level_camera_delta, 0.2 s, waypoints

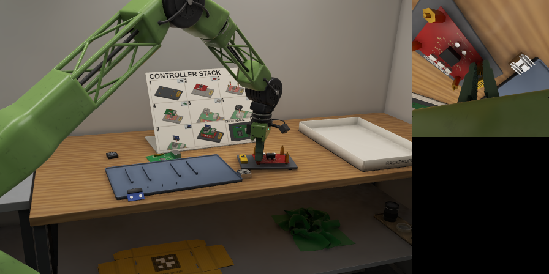R 186 556 1349, 0 100 0, -29 0 -96, 13. Base. Camera 1402, 1 33 94, 100 -2 0

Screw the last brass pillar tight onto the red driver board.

R500500500500539500494
